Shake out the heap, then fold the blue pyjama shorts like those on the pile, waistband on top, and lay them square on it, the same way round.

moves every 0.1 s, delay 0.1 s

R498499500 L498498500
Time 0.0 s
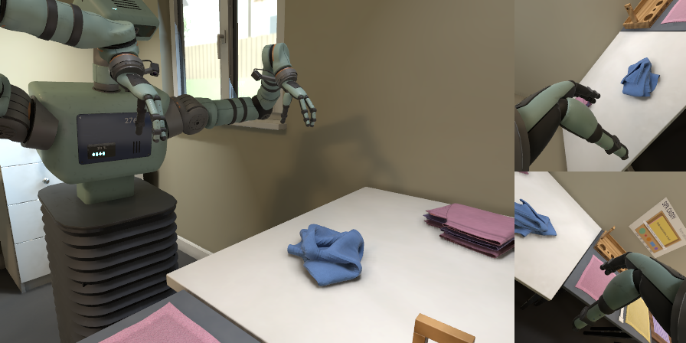C513 R445518411500600500565500424081t513490603i518589604m503590605e377466376 L525519484500600500435500576081t513510603i518411604m503410605e501512565

B502503501
B506512503
B512523506
B517534509
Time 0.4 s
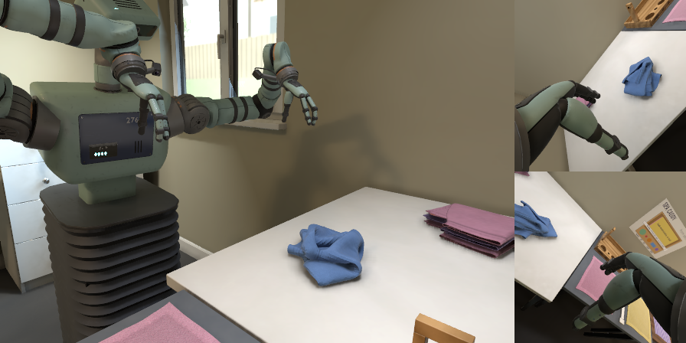C513 R448518412500600500565500424081t513490603i518589604m503590605e380466377 L527518485501600500435500576081t513510603i518411604m503410605e504512566

R506499503 B522543511
B525549512
B527553514
B527555514
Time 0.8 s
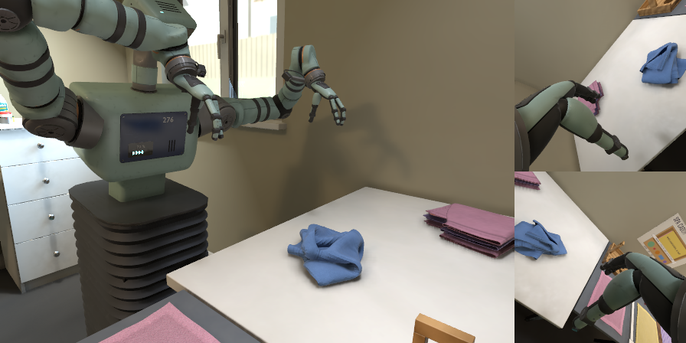C513 R474518420500600500568500427081t513490603i518589604m503590605e404466382 L551519496500600500432500573081t513510603i518411604m503410605e521512574

B527554514
L498498501 B525550513
B522543511
B518535509
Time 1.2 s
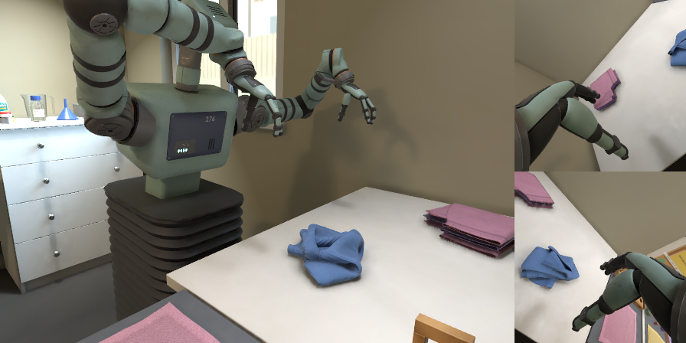C513 R503518431499600500571500430081t513490603i518589604m503590605e434465389 L576519510499600500429500571081t513510603i518411604m503410605e543512587

B513525507
B507514504
hold
hold
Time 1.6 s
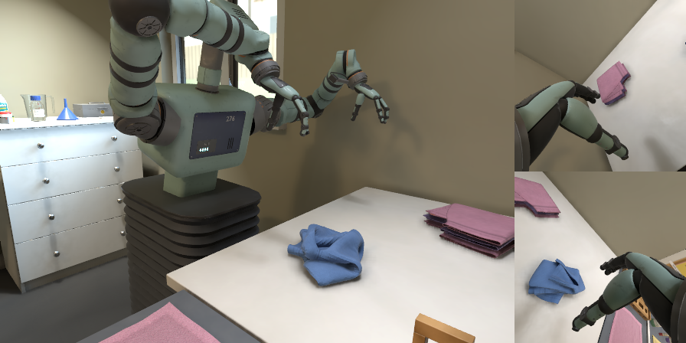C513 R514518435499600500572500431081t513490603i518589604m503590605e448466393 L586519515500600500428500569081t513510603i518411604m503410605e554512593

hold
hold
hold
hold
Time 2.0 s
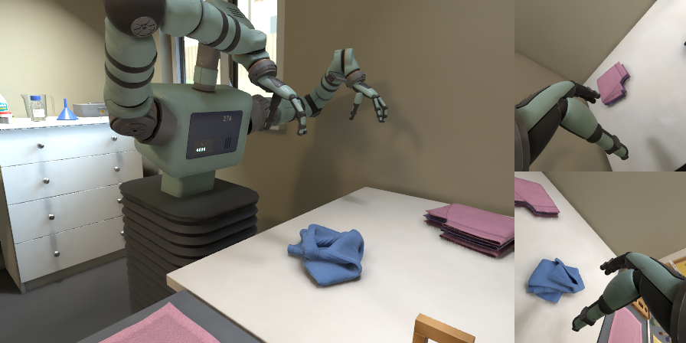C513 R513518435500600500572500431081t513490603i518589604m503590605e449466393 L585518515500600500428500569081t513510603i518411604m503410605e554512593

hold
hold
hold
hold
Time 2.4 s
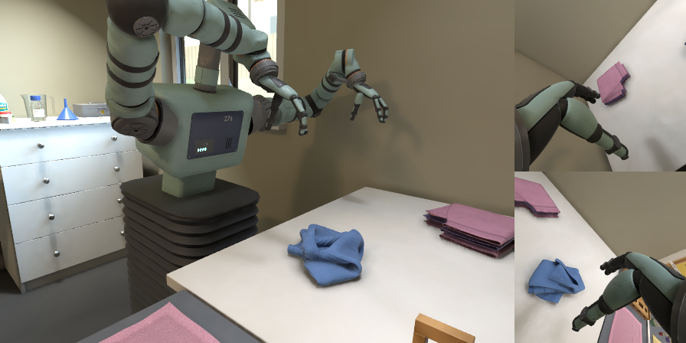C513 R513518435500600500572500431081t513490603i518589604m503590605e449466393 L585518515500600500428500569081t513510603i518411604m503410605e554512593

R498500499500496498500t500505501i500495501m500495500
R497501498499492497500t500510501i500490501m500489500
R497503496499490496500t500511501i500488501m500488500
R496504496499489496500t500513500i500488500m500488500
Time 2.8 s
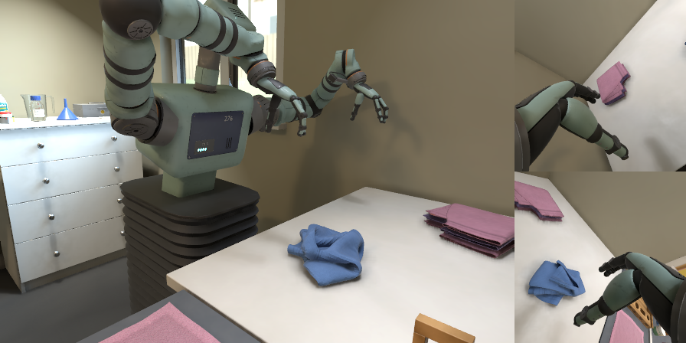C513 R513519434503600499578497437073t513496605i518581606m503582605e447467391 L585519515500600500428500569081t513510603i518411604m503410605e554512593

R496506496499488495500t500511500i500489500m500488500
R497507496499487495500i500495500m500493500
R497509495499486495500t500508500i500495500
R497511494499485494500t500502500i500499500m500498500
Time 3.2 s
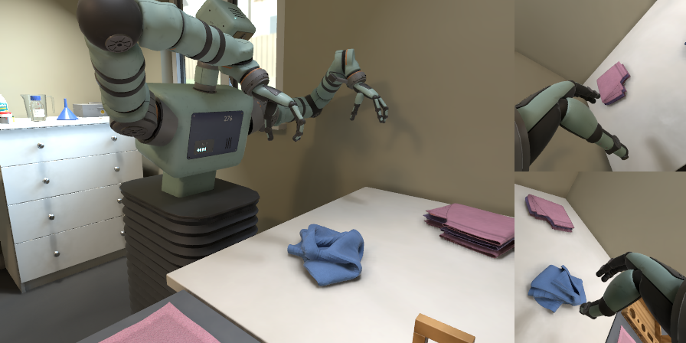C513 R512522432510599499588491453049t513508605i518570606m503570605e441472386 L585519515500600500428500569081t513510603i518411604m503410605e554512593

R496514494499484494500t500504500i500498500
R496515495499485494500t501514498i500491499m500494499
R497513496499487495500t500501500i500499500m500499500
R498512498499488496500t500510498i500492499m500495499e494546484 Le501499499
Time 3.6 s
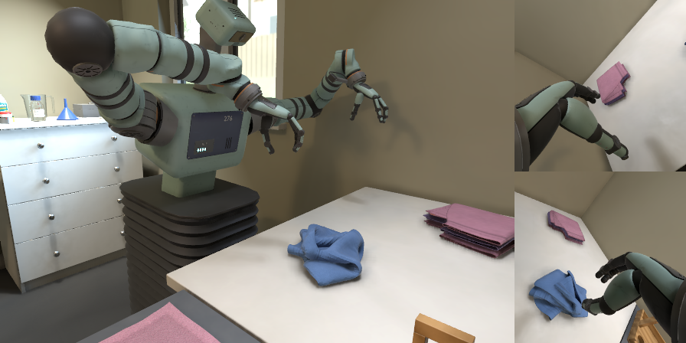C513 R511529430519598500595482475036t513517604i518565605m504567605e432481380 L585519515500600500428500569081t513510603i518411604m503410605e554512593

R498511498499489496500t499494500i500503500m500500501e503581480
R498513495499489495500i500502500e504603487
R497518492499487494500t500493501e492596498
R496522492499485493500m500501500e473559503
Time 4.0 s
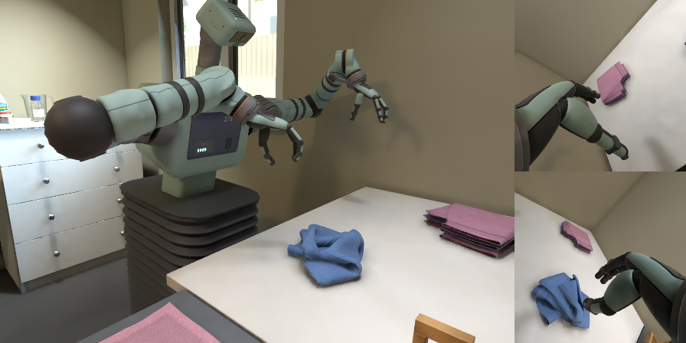C513 R512535428525597503597475493039t512514604i518566605m504566606e432512373 L585519515500600500428500569081t513510603i518411604m503410605e554512593

R497523493498483493500e464526503
R497523494498483493500e465513503
R498524494499483494500e470508503
R499525494500484493500e475503503
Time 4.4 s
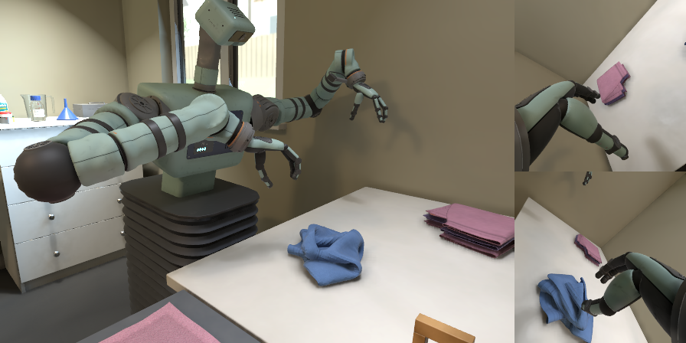C513 R511546425534594508592465519042t513512604i518566605m503567606e418528374 L585519515500600500428500569081t513510603i518411604m503410605e553512593

R500525494503485492500e479492502
R499524495504487493500e487475499
R499520496503490494500e499461496
R500517498503492494500e511453495
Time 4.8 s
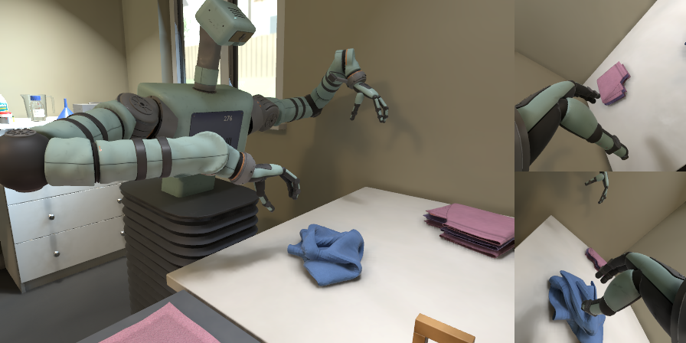C513 R511557423540590519582455536042t513512604i518566605m503567606e409524375 L585518515500600500428500569081t513510603i518411604m503410605e554512593

R501517498503492495500
R500519496502493495500
R499520494502493495500e531474501
R497521495502492496500e530487501
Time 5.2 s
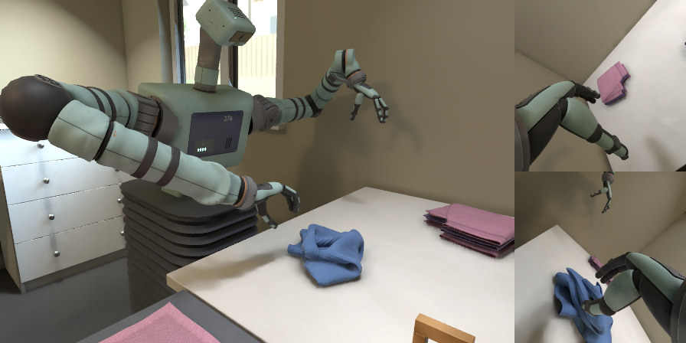C513 R512566421546585527573447543042t513512604i518566605m503567606e417504374 L585519515500600500428500569081t513510603i518411604m503410605e554512593

R497521497502492497500e524501500
R498514499501494498500
hold
hold
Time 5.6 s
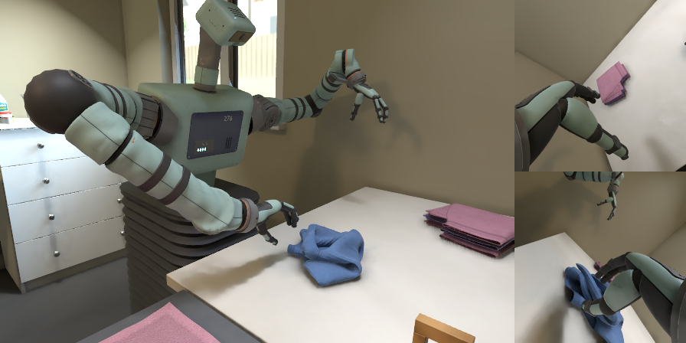C513 R512573420546582534566443548042t513512604i518566605m503567606e426502374 L585519515500600500428500569081t513510603i518411604m503410605e554512593

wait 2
R499499500
hold
R498498501
hold
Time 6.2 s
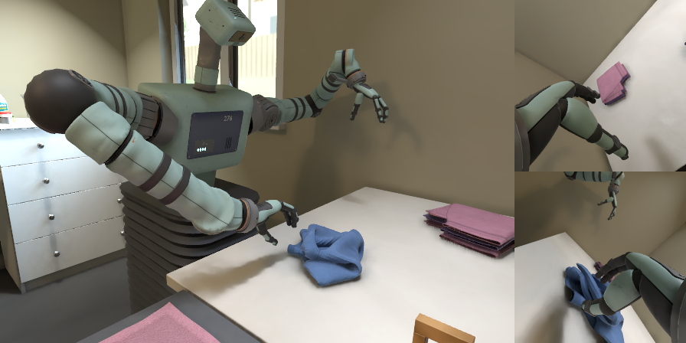C513 R512573420546582534566443549042t513512604i518566605m503567606e426502374 L585519515500600500428500569081t513510603i518411604m503410605e554512593

hold
hold
R500501502500503499500t500501500i500499500m500499500
R501503503500507499500t500507499i500496499m500497499e489522498
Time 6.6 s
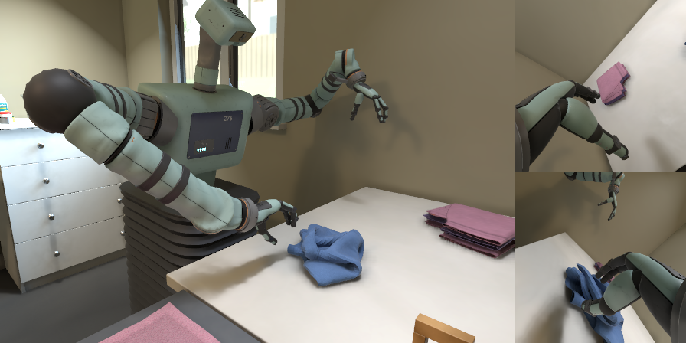C513 R512573420547582533566443548042t513512604i518566605m503567606e426502374 L585519515500600500428500569081t513510603i518411604m503410605e554512593

R500504504500508500500t500503500i500498500m500497500e483528498
R500504508501507500500t500506500i500496500m500498500e476544500
R501505508501507500500t500499500i500500501e466566506
R501507505500510500500t500499500i500499500m500499500e463579516
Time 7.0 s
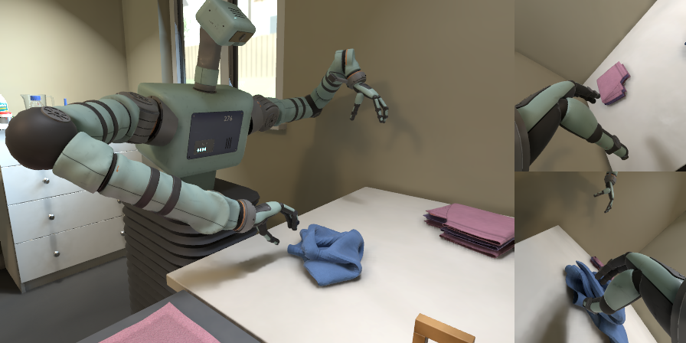C513 R512575423549582529571443541034t513517604i518563605m504564605e418515373 L585519515500600500428500569081t513510603i518411604m503410605e554512593

R502507502500513499500e469577525
R502507502500513499500e479564528
R503508503500512499500e489549525
R504509504500509499500e496535520
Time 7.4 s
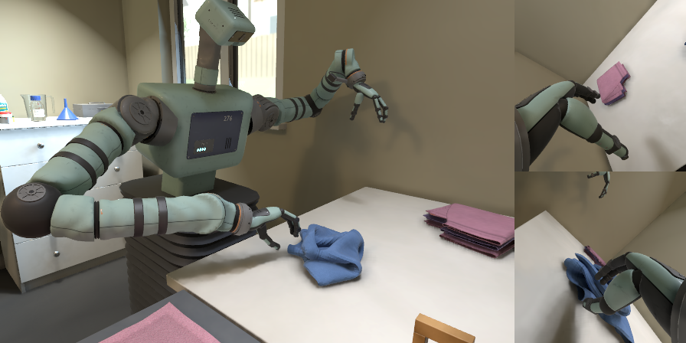C513 R514579424553582520578443527035t513515604i518563605m504563605e405546382 L585518515500600500428500569081t513510603i518411604m503410605e554512593

R504508503500507499500e499525515
R503506503500505499500
R501505503500504500500
hold
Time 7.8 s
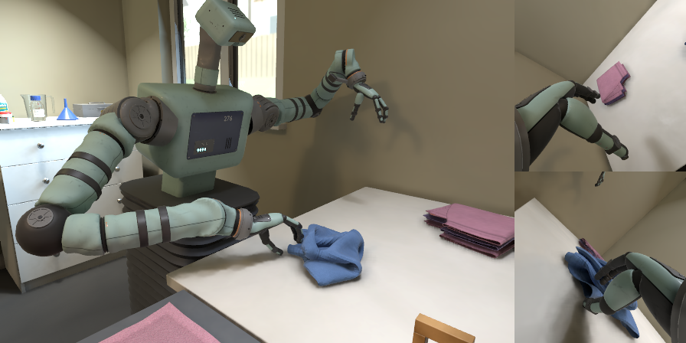C513 R516583425556582514580442519035t513515604i518563605m504563605e404558389 L585519515500600500428500569081t513510603i518411604m503410605e554512593

hold
hold
R501500501t500501500i500499500m500498500
R502500501t500504500i500496500m500495500
R502501501m500495500
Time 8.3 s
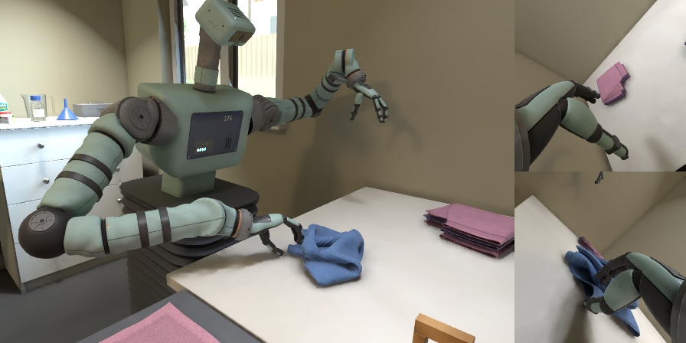C513 R516584425556582514580443518034t513516604i518563605m504563605e404560391 L585519515500600500428500569081t513510603i518411604m503410605e554512593

R502501501t500503500i500496500m500495500
R502500500t500503500i500496500m500495500
R502500500i500496500m500495500
R502500501499500499500t500502501i500496500m500495500
